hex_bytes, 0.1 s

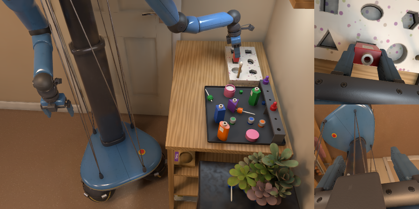R -490 901 822, -4 99 13, -100 -3 -6, 94. L 410 906 1250, 25 97 -2, -10 0 -100, 46. Base. Camera 1821, -3 72 69, 100 5 0

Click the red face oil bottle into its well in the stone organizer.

8008008008008008000007F87FF81B80380E7FE9B5800800800
